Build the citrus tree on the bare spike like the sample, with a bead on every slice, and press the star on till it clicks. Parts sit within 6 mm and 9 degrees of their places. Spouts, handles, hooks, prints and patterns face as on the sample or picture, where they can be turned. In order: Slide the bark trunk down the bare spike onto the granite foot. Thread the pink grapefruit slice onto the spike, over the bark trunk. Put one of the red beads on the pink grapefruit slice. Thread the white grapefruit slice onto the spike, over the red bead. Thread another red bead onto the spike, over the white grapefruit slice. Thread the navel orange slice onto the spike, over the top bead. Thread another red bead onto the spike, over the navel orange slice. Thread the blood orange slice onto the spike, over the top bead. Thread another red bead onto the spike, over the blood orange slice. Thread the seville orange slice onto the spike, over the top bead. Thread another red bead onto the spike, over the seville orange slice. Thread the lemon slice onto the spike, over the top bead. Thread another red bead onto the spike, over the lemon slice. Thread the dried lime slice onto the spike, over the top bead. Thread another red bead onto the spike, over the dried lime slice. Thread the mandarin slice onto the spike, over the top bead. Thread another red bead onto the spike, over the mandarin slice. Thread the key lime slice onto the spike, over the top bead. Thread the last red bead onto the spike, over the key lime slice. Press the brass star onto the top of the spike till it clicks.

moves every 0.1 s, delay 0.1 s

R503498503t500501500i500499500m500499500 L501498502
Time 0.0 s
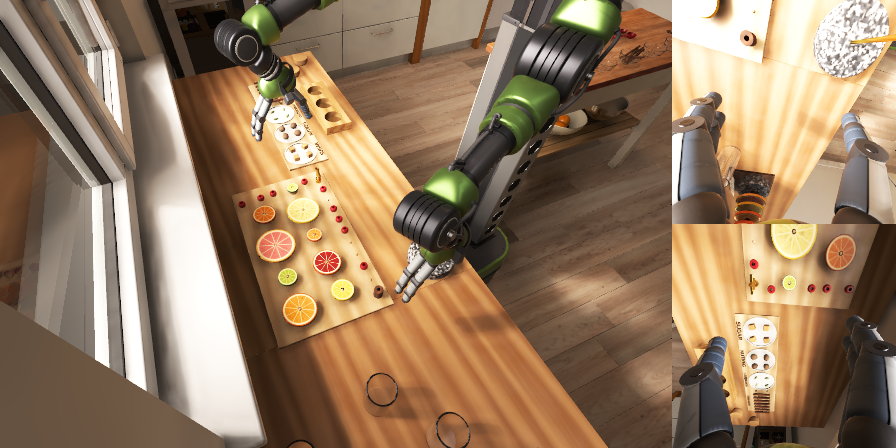C552 R468648444500600500415500447126t500425646i512574647m488574647e517561486 L550664343500600500585500553126t500575645i512426647m488426647e592580394

R503498499498498500500t500509500i500491500m500491500 L502497496498499502500
R504497492495494501500t500512500i500488500m500488500 L504494487495498505500
R505496484492490501500t500511500i500489500m500489500 L509490476491495508500
R507495476489485502500t500510499i500490499m500490499 L516484467487493512500
R508494471486482502500t500511500i500489500m500489500 L525479463484491514500
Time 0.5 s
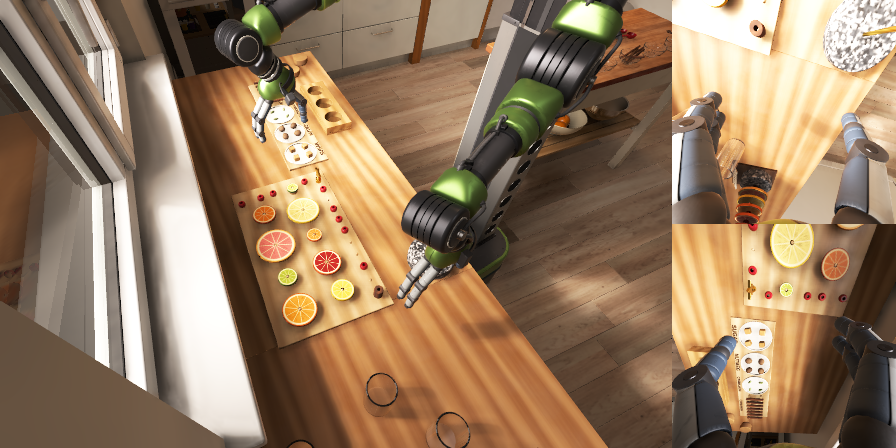C552 R468647439500600494420496440105t500438646i512560647m488560647e518562485 L551662337494600493582509556126t500575645i512426647m488426647e597584395

R509493467485480502500t500511500i500489500m500489500 L535475463482490515500
R509492467485479502500t500512500i500488500m500488500 L546474469481489514500
R510491466485478502500t500511500i500489500m500489500 L556473476480488513500
R510491467485478502500t500511500i500489500m500489500 L565476486481487511500
R511491468486478502500t500511500i500488500m500488500 L572479496483487510500
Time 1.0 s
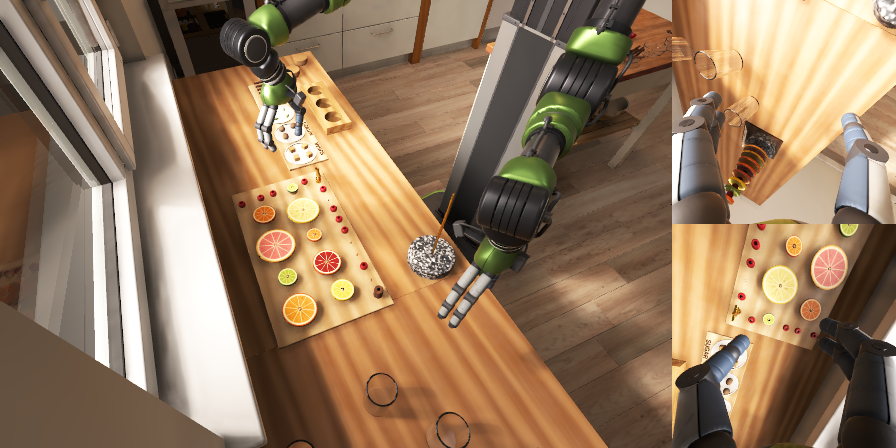C552 R471645425502597475440481422071t500455646i512544647m488544647e521563483 L568653324479592467569538562126t500575645i512426647m488426647e615599405

R512490469486478503500t500512500i500488500m500488500 L575484508486487507500
R514489470487477503500t500512500i500488500m500488500 L575490517489487506500
R515490471487477503500t500505499i500496499m500496499 L573496526492488503500
R515489472487477503500t500517496i500487497m500487497 L571501532494488502500
R515489472488477503500t500505499i500497499m500497499 L567506538497488501500
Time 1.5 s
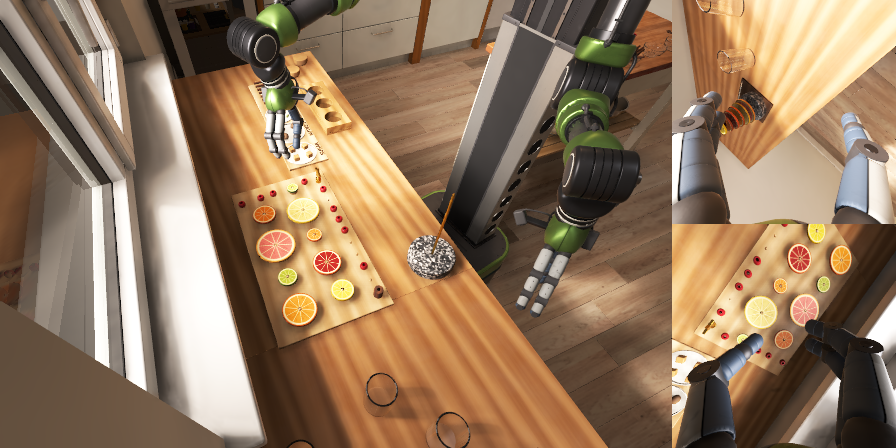C552 R476641412509591460466465413043t500470645i512530646m488530646e524564480 L596649330478584451555552565126t500575645i512426647m488426647e632609424

R516489474488477504500t500516496i500487498m500487498 L564511543499488500500
R516488475489476504500t500495502i500502502m500502502 L560516548501489499500
R518488476489476504500 L556520551503490498500
R518488477490476504500 L551522554505490498500
R518488478490476504500i500503500m500503500 L546524555506491498500
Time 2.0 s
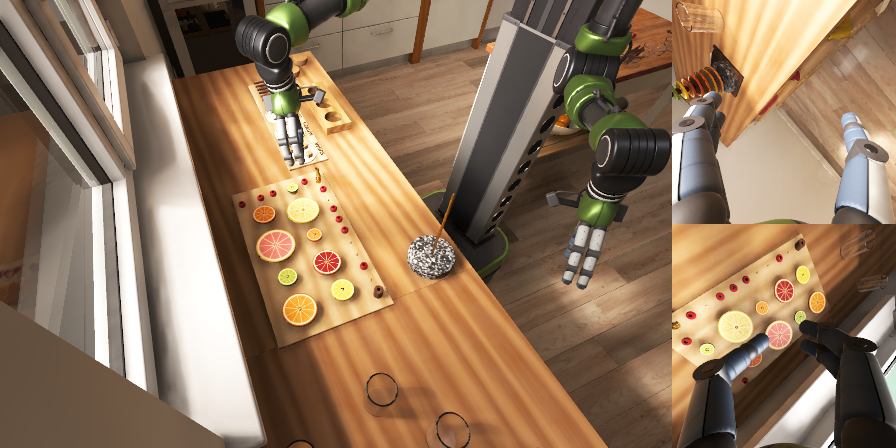C552 R481638403518586452493452412036t500473645i512526647m488526647e527565478 L617655345485585449546552572126t500575645i512426647m488426647e640612441

R519489479490476504500 L538522550507492498500
R519488480490476505500 L529519543506493498500
R519489482491476505500 L519513530
R519489482491476506500 L511508518
R519489484492476506500 L505503508501499500500
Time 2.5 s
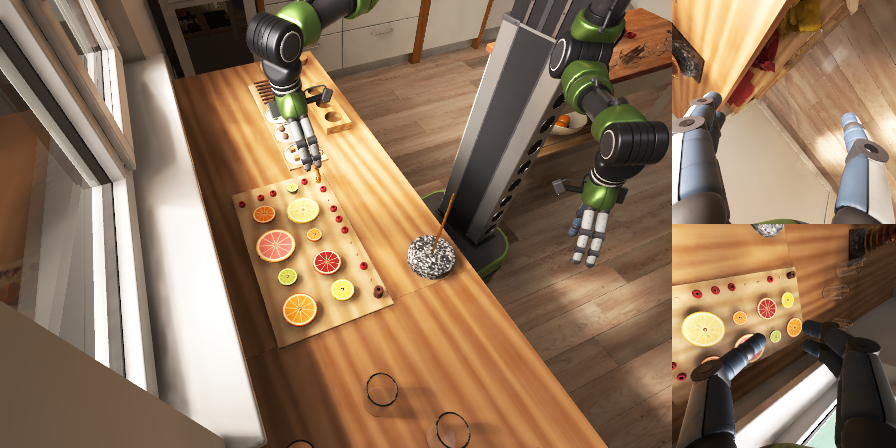C552 R489633393530580449526441423040t500471646i512528646m488528646e531566475 L630663362492589454540545580126t500575645i512426647m488426647e643611459

R519489485492476506500
R519489486493475506500 L501500502
R519489486493475507500
R519490488494475507500
R518490488494476507500
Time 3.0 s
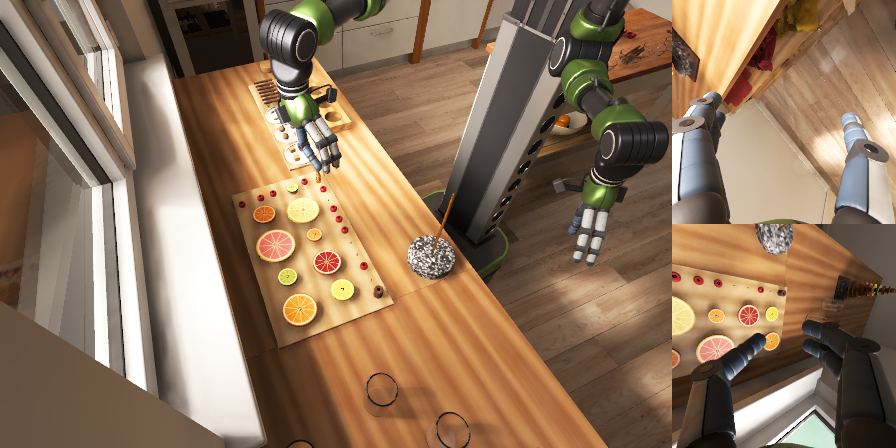C552 R496630388539579452551438440040t500471646i512528646m488528646e534567474 L631663363492589455539545580126t500575645i512426647m488426647e643611459

R518491489494476507500
R517491490494476508500
R517491491494476508500
R517491492495476509500
R516491493495476509500
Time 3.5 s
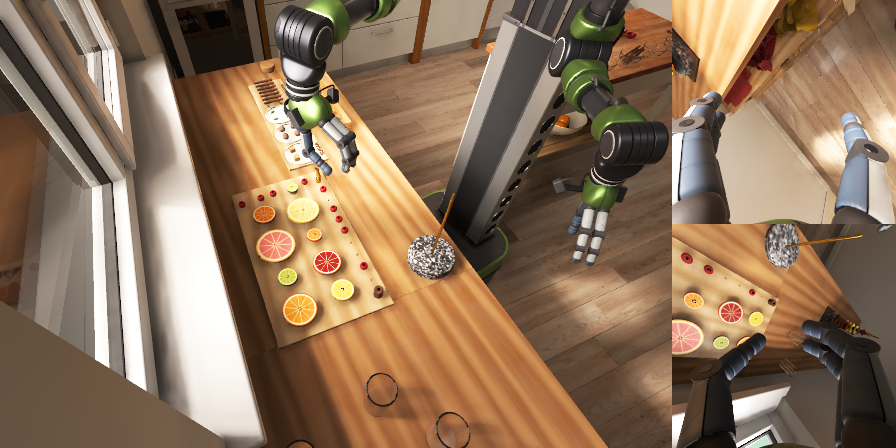C552 R503626383545580460572441465040t500471646i512528646m488528646e537567472 L631663363492589455539545580126t500575645i512426647m488426647e643611459

R515491493495476509500
R515492493496476509500
R513492493496476510500
R513492493496476511500
R512492493496476511500
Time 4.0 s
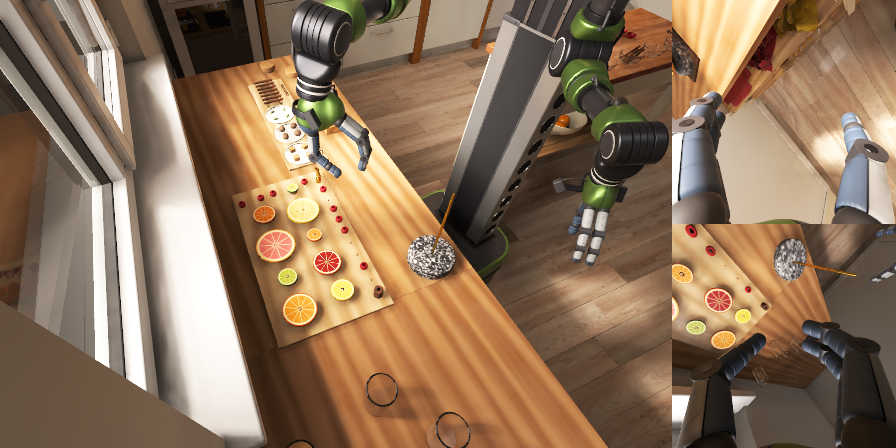C552 R508624380547583470586450493040t500471646i512528646m488528646e541568470 L631663363492589455539545580126t500575645i512426647m488426647e643611459

R511492494497476511500
R510492494497477511500
R510491494497477512500
R509491494497477513500
R508491494497477513500
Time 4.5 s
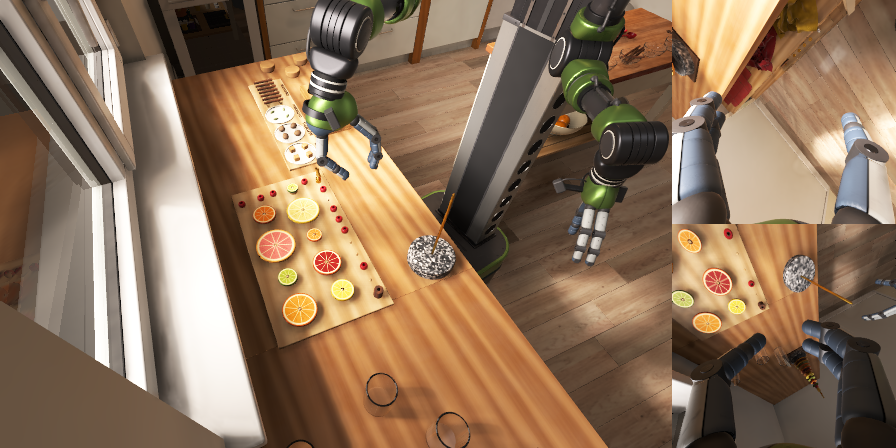C552 R512621377540590482590465526040t500471646i512528646m488528646e546570469 L631663363492589455539545580126t500575645i512426647m488426647e643611459

R508491494498477513500
R507491493498478514500
R506491493498478514500
R506490492498478514500
R505490492498478515500
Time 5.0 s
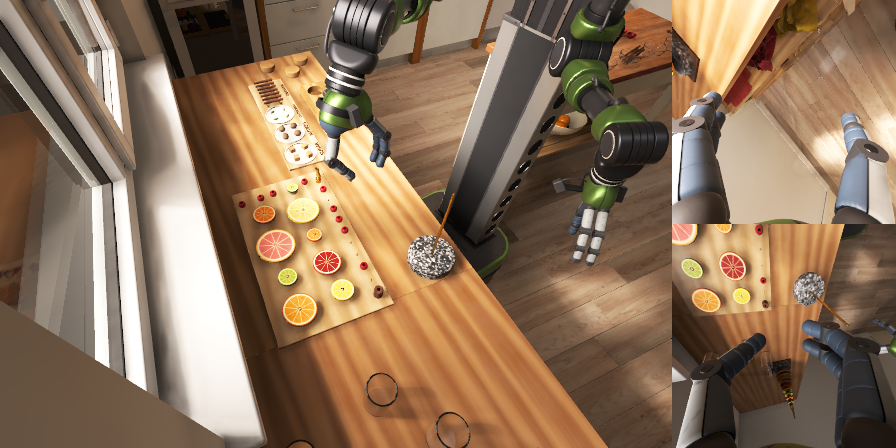C552 R514618374529595489584480551040t500471646i512528646m488528646e549570468 L631663363492589455539545580126t500575645i512426647m488426647e643611459

R504488492498479515500
R504488492498480515500
R504489493499482514500
R502490494499486511500
R502493497499490508500
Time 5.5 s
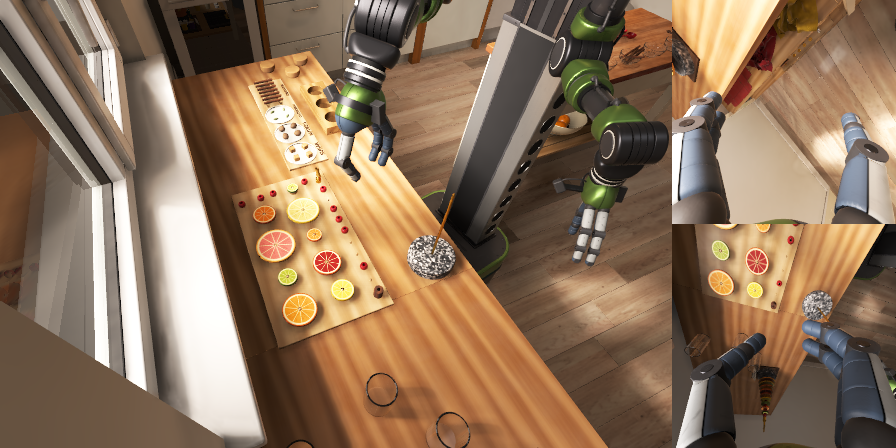C552 R515614371513599493569496572040t500471646i512528646m488528646e552571467 L631663363492589455539545580126t500575645i512426647m488426647e643611459

hold
hold
R500499501500499501500
hold
hold
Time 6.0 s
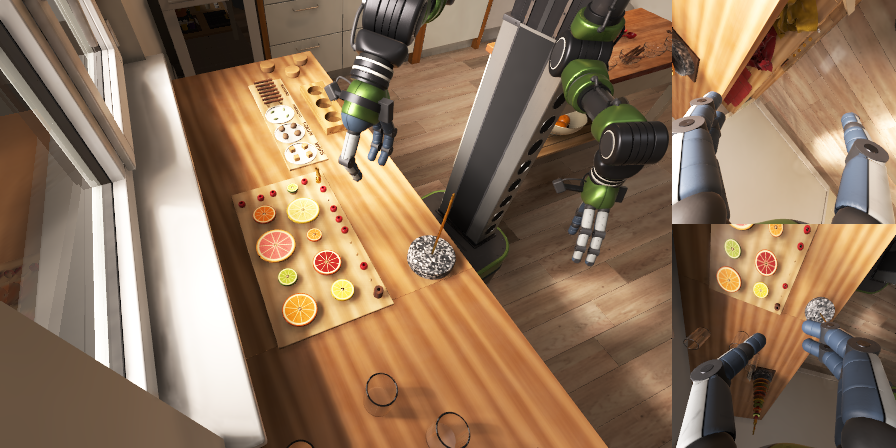C552 R515613370508599493564500576040t500471646i512528646m488528646e554572467 L631663363492589455539545580126t500575645i512426647m488426647e643611459

hold
hold
R501498503
R501498504 L501498502
R501498504 L501498503
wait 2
